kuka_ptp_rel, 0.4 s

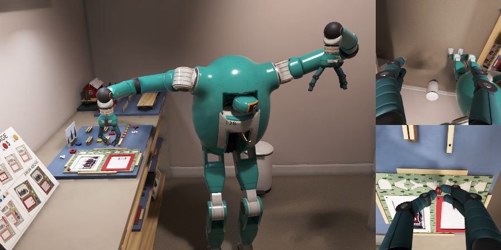R joints -47 46 64 116 -101 97 71, 65 -614 75, 0 0 -100, 8 100 0, 9, tips 0 -12 145, 12 12 146, -12 17 146. L joints -54 107 108 123 -55 109 -41, 268 348 335, 0 0 -100, 0 -100 0, 126, tips 0 75 145, 12 -74 147, -12 -74 147. Torso joints 445. Base. Camera 1666 -434 745, -93 11 -35, 13 99 -3

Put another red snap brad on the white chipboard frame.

R: PTP_REL {A1 11.11, A2 14.20, A3 -7.79, A4 -11.89, A5 -0.27, A6 -0.07, A7 4.90}
R: GRIP(0.0)
L: PTP_REL {A1 0.31, A2 -0.03, A3 0.34, A4 -0.10, A5 0.21, A6 0.33, A7 0.15}
SET_torso({t1 -1.4})
